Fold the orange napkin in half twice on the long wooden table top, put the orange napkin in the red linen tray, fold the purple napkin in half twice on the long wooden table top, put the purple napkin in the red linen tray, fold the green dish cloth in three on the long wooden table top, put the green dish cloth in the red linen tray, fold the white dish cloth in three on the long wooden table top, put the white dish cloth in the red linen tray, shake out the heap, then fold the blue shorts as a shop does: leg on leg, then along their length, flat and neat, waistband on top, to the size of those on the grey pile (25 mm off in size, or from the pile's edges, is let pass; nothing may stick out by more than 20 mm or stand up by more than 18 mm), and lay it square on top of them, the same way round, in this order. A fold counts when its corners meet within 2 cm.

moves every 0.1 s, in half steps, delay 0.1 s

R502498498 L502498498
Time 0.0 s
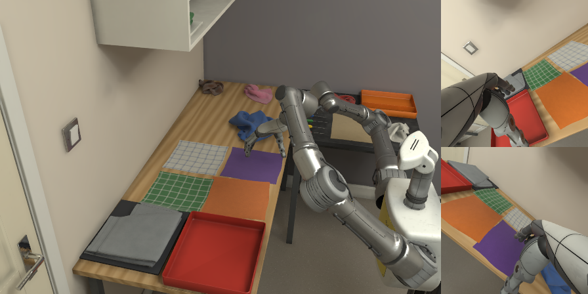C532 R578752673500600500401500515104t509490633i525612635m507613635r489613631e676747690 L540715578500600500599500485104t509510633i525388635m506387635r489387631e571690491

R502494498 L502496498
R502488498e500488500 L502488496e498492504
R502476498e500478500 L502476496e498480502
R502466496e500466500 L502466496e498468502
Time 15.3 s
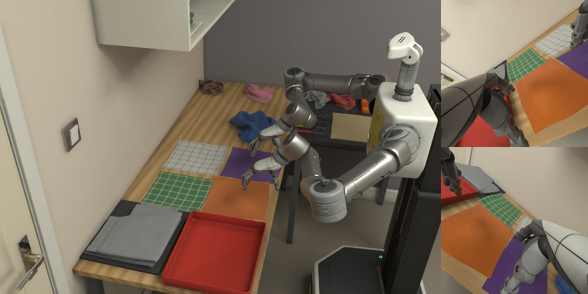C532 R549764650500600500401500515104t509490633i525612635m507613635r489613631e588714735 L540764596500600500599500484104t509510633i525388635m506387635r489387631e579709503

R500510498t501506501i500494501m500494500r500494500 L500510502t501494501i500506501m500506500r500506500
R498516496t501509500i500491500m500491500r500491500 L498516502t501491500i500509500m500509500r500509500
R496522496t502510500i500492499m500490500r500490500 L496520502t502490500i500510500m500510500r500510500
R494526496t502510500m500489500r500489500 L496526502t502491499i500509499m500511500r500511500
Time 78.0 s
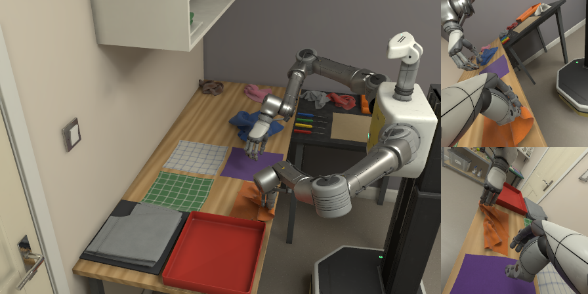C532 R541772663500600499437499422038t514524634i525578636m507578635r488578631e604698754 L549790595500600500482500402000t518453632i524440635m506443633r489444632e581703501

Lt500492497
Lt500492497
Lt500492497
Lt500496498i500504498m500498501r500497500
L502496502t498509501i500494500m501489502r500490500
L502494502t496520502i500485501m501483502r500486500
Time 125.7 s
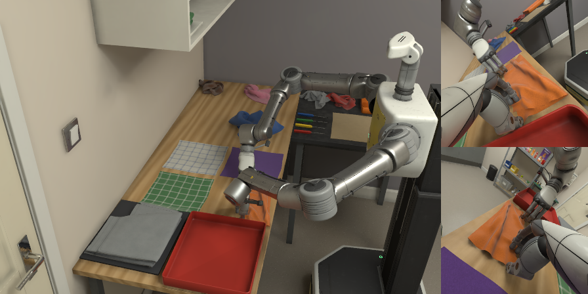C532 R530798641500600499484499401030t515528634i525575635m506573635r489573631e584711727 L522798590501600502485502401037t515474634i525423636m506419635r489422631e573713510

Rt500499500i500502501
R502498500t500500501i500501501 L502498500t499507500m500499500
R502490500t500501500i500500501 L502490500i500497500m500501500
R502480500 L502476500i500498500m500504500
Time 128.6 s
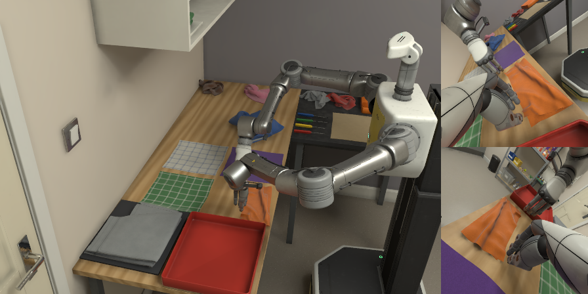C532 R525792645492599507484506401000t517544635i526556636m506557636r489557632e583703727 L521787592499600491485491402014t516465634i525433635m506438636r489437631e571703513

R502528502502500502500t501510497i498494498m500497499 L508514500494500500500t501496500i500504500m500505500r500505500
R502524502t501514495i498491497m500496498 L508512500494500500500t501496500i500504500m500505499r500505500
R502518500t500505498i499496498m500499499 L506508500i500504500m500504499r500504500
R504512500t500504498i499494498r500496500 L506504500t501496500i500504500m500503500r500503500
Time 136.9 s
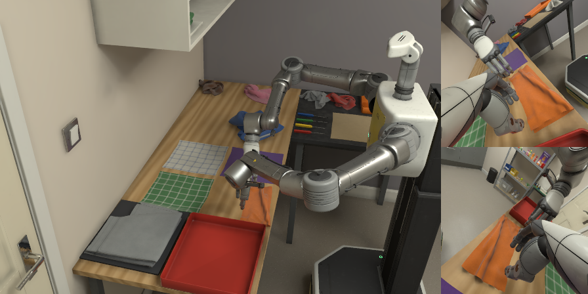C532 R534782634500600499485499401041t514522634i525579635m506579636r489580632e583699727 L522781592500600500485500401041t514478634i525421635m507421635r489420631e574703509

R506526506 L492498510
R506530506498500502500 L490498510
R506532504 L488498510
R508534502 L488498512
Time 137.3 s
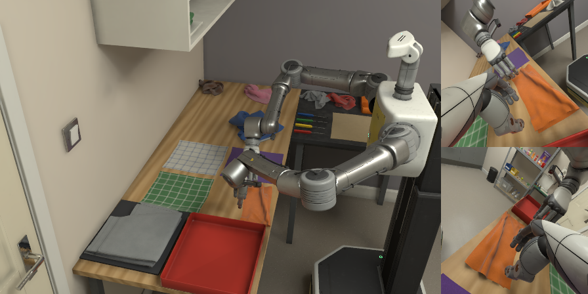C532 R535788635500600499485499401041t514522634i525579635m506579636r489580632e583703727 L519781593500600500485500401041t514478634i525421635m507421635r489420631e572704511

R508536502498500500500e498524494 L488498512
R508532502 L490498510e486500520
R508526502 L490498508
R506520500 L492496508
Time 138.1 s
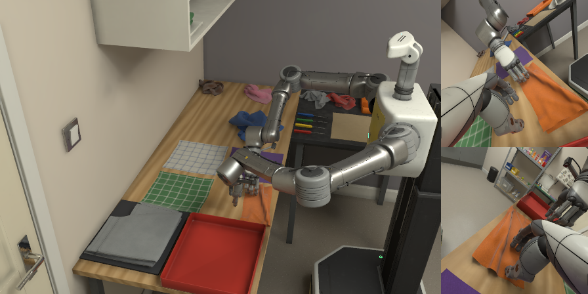C532 R536798635500600498485498401041t514522634i525579635m506579636r489580632e583709726 L516781596500600500485500401041t514478634i525421635m507421635r489420631e570704515

hold
R506498500
R508498500
R512498500
R516498500
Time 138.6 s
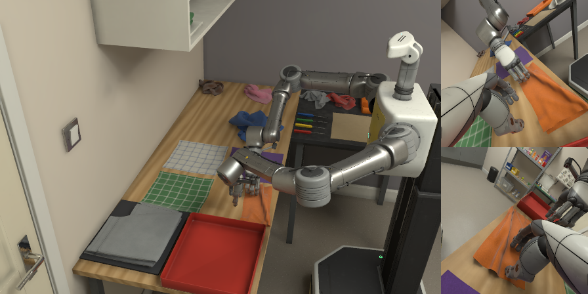C532 R538797635500600498485498401041t514522634i525579635m506579636r489580632e583708727 L516781596500600500485500401041t514478634i525421635m507421635r489420631e570704515

R520498498
R520498498
R520498498
R522500498
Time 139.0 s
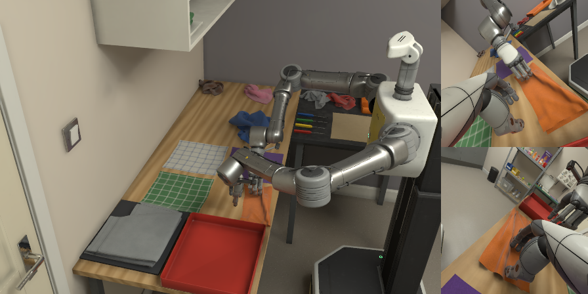C532 R541797634500600498485498401041t514522634i525579635m506579636r489580632e584708728 L516781596500600500485500401041t514478634i525421635m507421635r489420631e570704515

R520500500
R518498500
R514498498
R510500498
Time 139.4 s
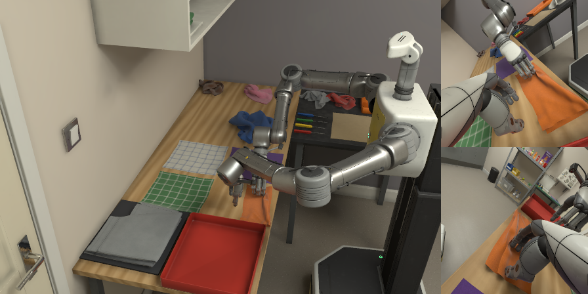C532 R544797634500600498485498401041t514522634i525579635m506579636r489580632e584708729 L516781596500600500485500401041t514478634i525421635m507421635r489420631e570704515

R508500500
hold
hold
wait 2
R502490500e496490494
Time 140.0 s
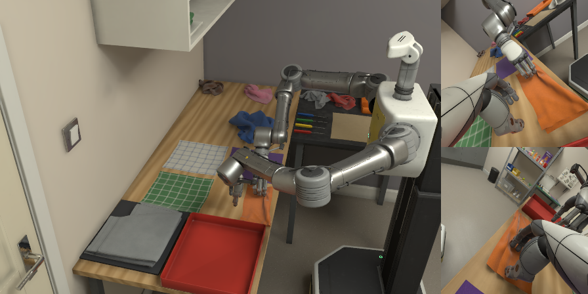C532 R545798634500600498485498401041t514522634i525579635m506579636r489580632e585709729 L516781596500600500485500401041t514478634i525421635m507421635r489420631e570704515

R502482500
R502472500
R504466502
R504460500
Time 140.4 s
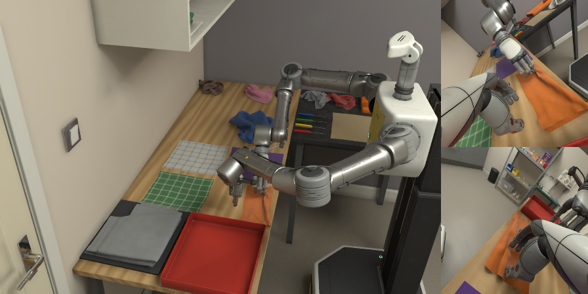C532 R545794633500600498485498401041t514522634i525579635m506579636r489580632e585705730 L516781596500600500485500401041t514478634i525421635m507421635r489420631e570704515

R506456498
R508458496
R510464494
R510472494
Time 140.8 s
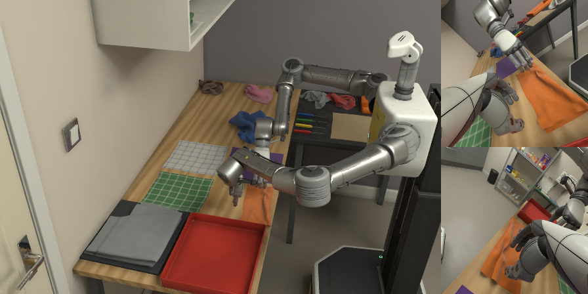C532 R546785633499600498485498401041t514522634i525579635m506579636r489580632e585699731 L516781596500600500485500401041t514478634i525421635m507421635r489420631e570704515

R508480496
R506490498
hold
R504498500
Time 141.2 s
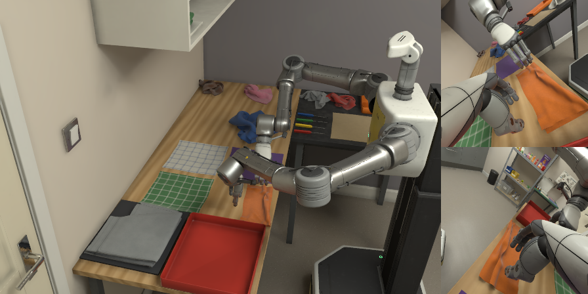C532 R547782632500600498485498401041t514522634i525579635m506579636r489580632e585698731 L516781596500600500485500401041t514478634i525421635m507421635r489420631e570704515

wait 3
R506498492t500499500i500501500m500501500r500501500 L506498510t500501500i500499500m500499500r500499500
R508500482e492500486 L508498518
R510502472e486502474 L512502528m500499500
R512504466 L518506534
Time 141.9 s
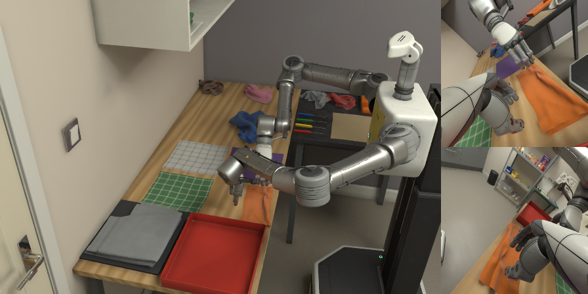C532 R547782629500600498485498401043t514521634i525580635m506580636r488581632e584698728 L516781598500600500485500401042t514479634i525420635m507420635r489420631e569704516

R512506462 L520510540
R512510462 L520512542502500500500
R508514462 L522514540
R506518466 L522520534
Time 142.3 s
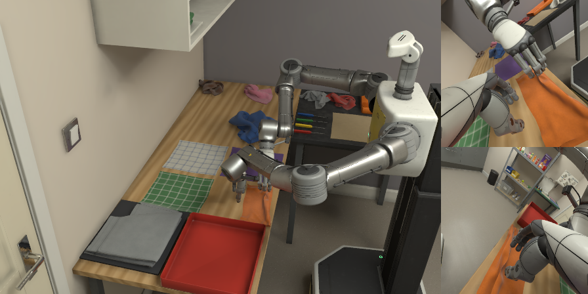C532 R549784621500600498485498401043t514521634i525580635m506580636r488581632e581702722 L520783607501600501485501401043t514479634i525420635m507420635r489419631e567706519

R504520470 L520522530
R502520472 L520524528502500500500
R498524476 L520526524
R498528482 L516528520e494514514
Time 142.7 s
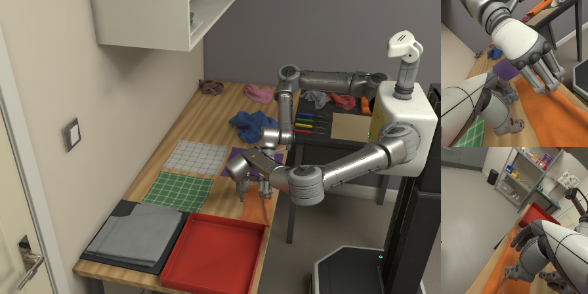C532 R549789614500600498485498401043t514521634i525580635m506580636r488581632e579707717 L524789613501600501485502401043t514479634i525420635m507420635r489419631e566709522

R500524488 L512524514
R500516494 L508516510
R502508496 L508508504
hold
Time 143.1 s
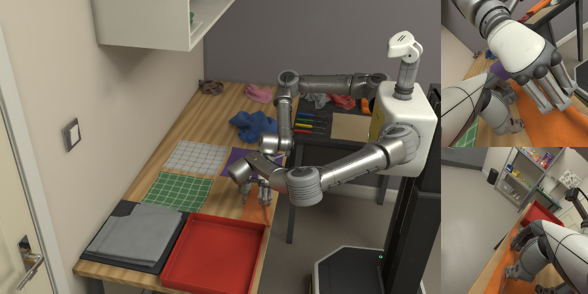C532 R548793612500600498485498401043t514521634i525580635m506580636r488581632e578711715 L526794615501600502485502401043t514479634i525420635m507420635r489419631e565711523

hold
R502498502 L502498502
hold
R502502502 L502502502
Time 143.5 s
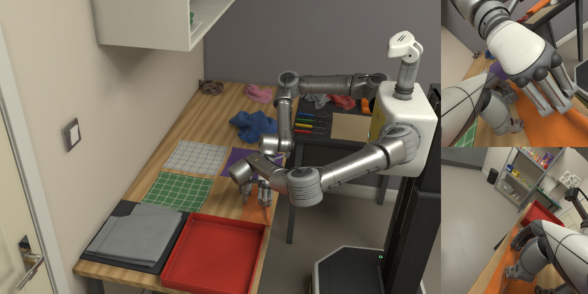C532 R548794612500600498485498401043t514521634i525580635m506580636r488581632e578711715 L526794615501600502485502401043t514479634i525420635m507420635r489419631e565711523

R504506502 L504506500
R504512502 L506510500
R502514502 L506514500
R502516502 L506516502
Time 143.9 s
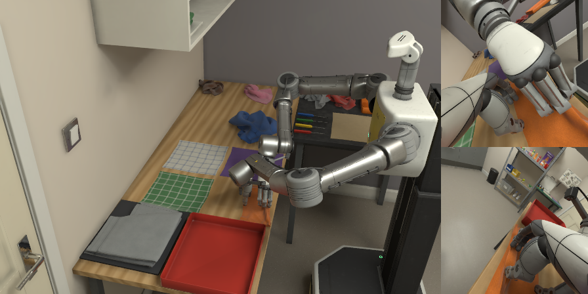C532 R548796612500600498485498401043t514521634i525580635m506580636r488581632e578713715 L527796615501600502485502401043t514479634i525420635m507420635r489419631e565712523

R504516502 L506516500
R504514502 L506512500
R502508502 L504508500
R502508502 L504508502
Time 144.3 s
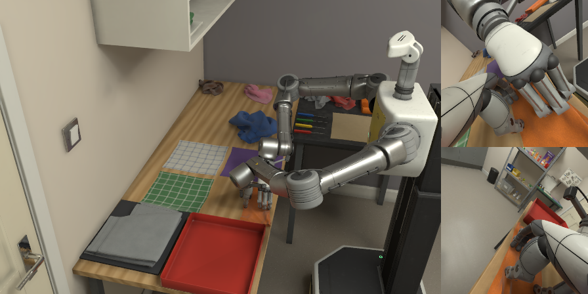C532 R548798612500600498485498401043t514521634i525580635m506580636r488581632e579715714 L527798615500600502485502401043t514479634i525420635m507420635r489419631e566714523

hold
hold
hold
Rt501504500i500497500m500496500r500496500 Lt501497500i500503500m500503500r500503500
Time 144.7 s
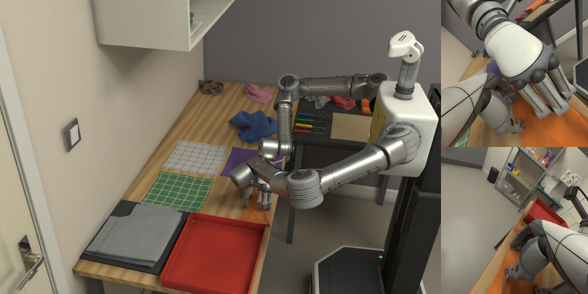C532 R548798612499600498485498401043t514521634i525580635m506580636r488581632e578715714 L527799615500600501485501401043t514479634i525420635m507420635r489419631e565714524

Rt501505500i500495500m500494500r500494500 Lt501495500i500505500m500504500r500504500
Rr500494500 Lm500504500r500504500
Rt501505500i500495500m500494500r500494500 Li500505500m500504500r500504500
Rt501505500i500495500m500494500r500494500 Lt501496500i500505500m500504500r500504500
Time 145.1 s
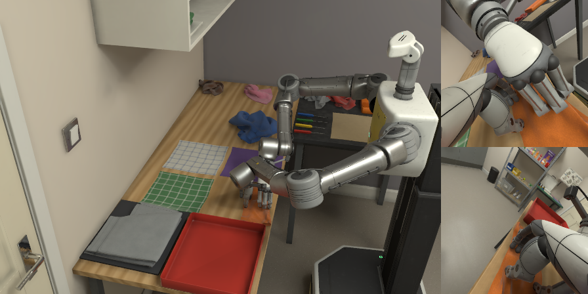C532 R548798612499600499485499401036t514523634i525575635m506574636r489574632e578715714 L527798615500600501485501401037t514477634i525425635m507425635r489424631e565714524

Rt501506500i500495500m500494500r500494500 Lt501496500i500505500m500504500r500504500
Rt501506500i500495500m500494500r500494500 Lt501495500i500505500m500504500r500504500
Rt501507500i500495500m500494500r500494500 Li500505500m500504500r500504500
Rt500503499i500495500m500494499r500494500 Lt501495500i500505500m500504500r500504500
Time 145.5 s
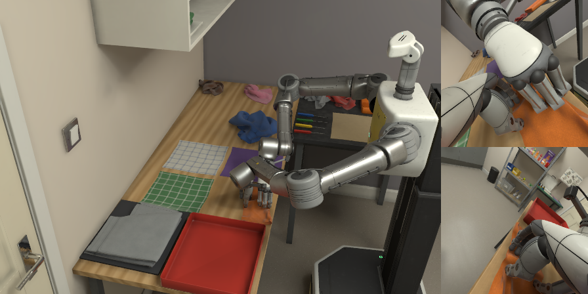C532 R548798612499600499485499401026t514526635i525569635m506566636r489566632e578714714 L527798615500600501485501401030t514476634i525430636m507430635r489429631e565714524

Ri500495500m500494499r500494500 Lt501494500i500506500m500504500r500504500
Ri500495500m500494500r500494500 Li500506500m500504500r500504500
Rt500501500i500495500r500494499 Lt501494500i500506500m500504500r500504500
Ri500495500m500495500r500494499 Lt501494500i500506500m500504501r500504500
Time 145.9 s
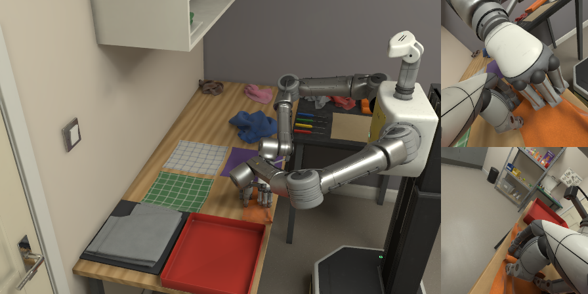C532 R548798612499600498485498401018t515527634i525563636m506559636r489558632e578715714 L527798615500600501485501401021t515472634i525437636m507435635r489434631e565714524

Ri500495500m500494500r500494500 L504508500t501493500i500507500m500504501r500504500
Ri500494500r500495500 Lt501493500i500507499m500505500r500504500
Ri500494500m500495500 Lt501493500i500508499m500506500r500504500
Ri500494499 Lt501493500i500507499m500506500r500504500
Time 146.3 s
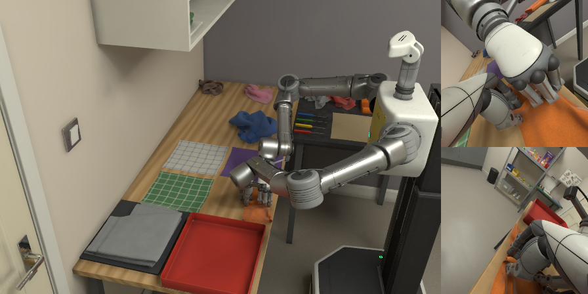C532 R548798612499600498485498401012t515527634i525556636m507553636r489552631e579715714 L527798615500600501485501401008t516467635i525444636m507441636r489439631e566714524

Rt501505500i499497499m500499499 Lt500498500m500506500r500504500
Rt502516497i498494497m500497498 Lm500506499r500505500
Rt503526493i497489495m499494497 Lt501490497i498503499m500502498r500506500
Rt503531489i496485493m499492496 Lt503478493i497508497m499504497r500505500
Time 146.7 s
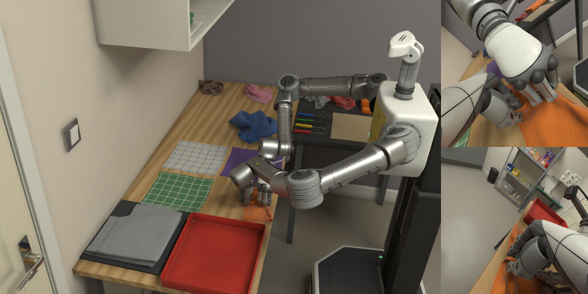C532 R548799612499600498485498401000t516534633i524551634m506551635r489552631e579715714 L527798615500600501485501401003t516466635i525448635m507446635r489445631e565714524

Rt503526490m499492496 Lt504469488i496514494m499506496
Rt503526490i496489495 Lt504469488i496515493m499507496
Rt503526490 Lt503470488i497516493
Rt503526490 Lt503471488
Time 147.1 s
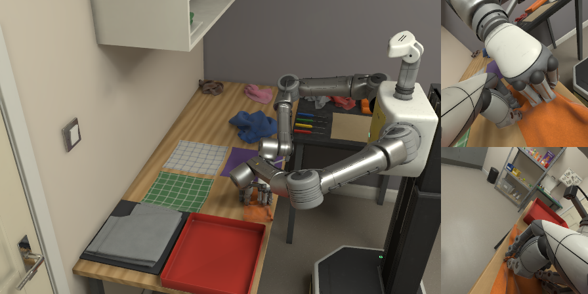C532 R548799612499600498485498401000t516536633i527548634m506550635r489552631e579715714 L527798615500600501485501401000t517461634i525447635m506446635r489448631e566714524

Rt503527490i494489495 Lt503471488m500507496
Rt503527490 Lt503471488m500508497
Rt503527490i495487494 Lt503471488
Rt503527490i497485493 Lt503470488m500508496
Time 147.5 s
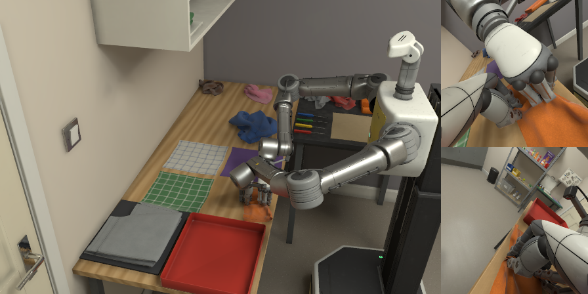C532 R548799612499600498485498401000t516536633i522551634m506550635r489552631e579715714 L528798615500600502485502401000t517461634i526447635m506447635r489448631e566714524

Rt503527490 Lt503470488m500508496
Rt503527490 Lt503470488i495517492
Rt503528489 Lt503470487
Rt503528489 Lt503470488
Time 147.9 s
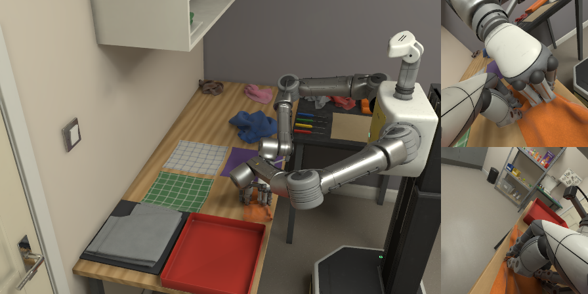C532 R548799612499600498485498401000t516536634i525550634m506551635r489552631e579715714 L528798615500600502485502401000t517461634i523446636m507447635r489448631e566714523

Rt503528489 Lt503470488
Rt503528489 Lt503470487i497519491
Rt503528489 Lt503470487
Rt503528489 Lt503471487
Rt503528489 Lt503471487
Rt503528489 Lt503471488
Rt503528489 Lt503471488
Rt503528489 Lt503471488
R502502502t503528489 L502504500t503471488
R502494502t503528489 L502496500t503471488
R502482500t503528489 L502484500t503471488
R502468500t503528489i495486493e496470500 L502470500t503471487
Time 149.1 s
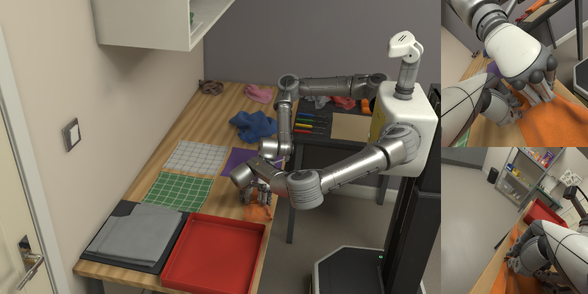C532 R548798612500600498485498401000t516537634i525550634m506550635r489552631e579714715 L527798615501600502485502401000t517460634i525446636m507446635r489448631e566713523

R502458500t503527489 L502458502t503471487
R502454500t503527489 L500452502t503471487e496472502
R498454498t503527489 L496452502t503471487
R492452498t503527490 L490452500t503471487
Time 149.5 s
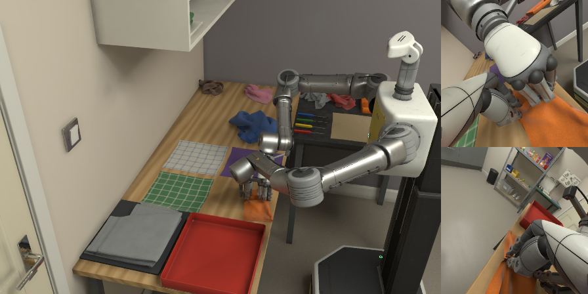C532 R548789612499600498485498401000t516537633i525551635m506551635r489552631e578706715 L527789615500600502485502401000t517460634i525446636m507446635r489448631e566707522

R488452498t503527490 L488454498t503471487
R486454498t503527490 L484452496t503471487
R486454498t503527489 L484454496t503471487
R486454496t503527489 L484454496t503471487
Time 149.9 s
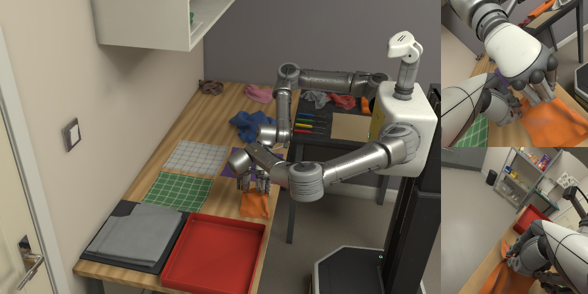C532 R544780611500600498485498401000t516538634i525551635m506551635r489552631e577699714 L524780614501600502485502401000t517460634i525446636m507446635r489448631e566703521

R486456494t503527489 L484456496t503471487
R486456494t503527489e498488492 L484456494t503471487e496480508
R486458492502500500500t503527489e498472486 L484458492t503471487
R486462492t503527489 L486462492t503471487
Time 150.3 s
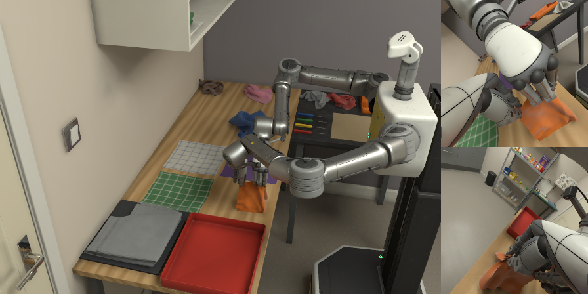C532 R541771610500600498485498401000t516538634i525552635m506551635r489552631e577693712 L520771613501600502485502401000t517460634i525446636m507446635r489448631e566699521

R488466492t503527489 L488468492t503471487
R494476494t503527489 L492476494t503471487
R496484498t503527489 L494482498t503471487
Rt503527489 Lt503471487
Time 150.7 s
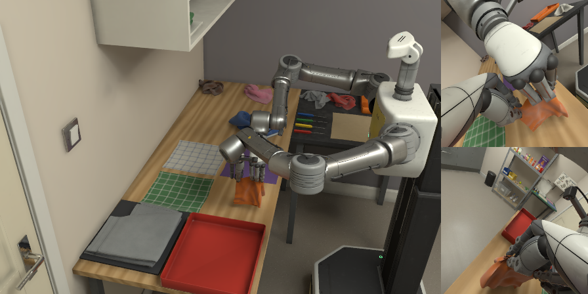C532 R538765608500600499485499401000t516538634i525552635m506551635r489552631e577690710 L517765611501600502485502401000t517460634i525446636m507446635r489448631e566697521

Rt503527489 Lt503471487
Rt503527489 Lt503471487
Rt503527489 Lt503471487
Rt503527489 Lt503471487
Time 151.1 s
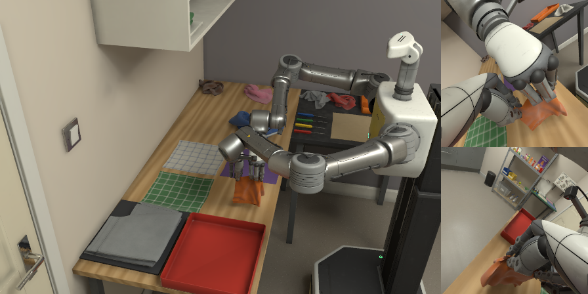C532 R538764608500600499485499401000t516538634i525552635m506551635r489552631e577690710 L517764611501600502485502401000t517460634i525446636m507446635r489448631e566697521

Rt503527489 Lt503471487
Rt503527489 Lt503471487
Rt503527489 Lt503471487
Rt503527489 Lt503471487
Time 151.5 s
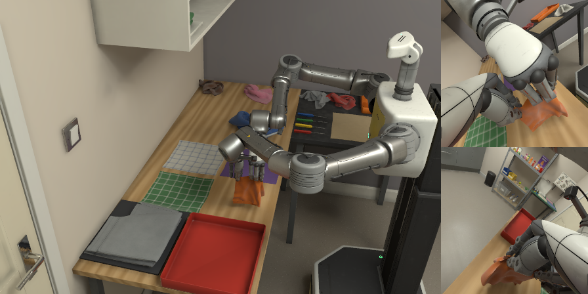C532 R538764608500600499485499401000t516538634i525552635m506551635r489552631e577690710 L517764611501600502485502401000t517460634i525446636m507446635r489448631e566697521

Rt503527489 Lt503471487
Rt503527489 Lt503471487
Rt503527489 Lt503471487
Rt503527489 Lt503471487
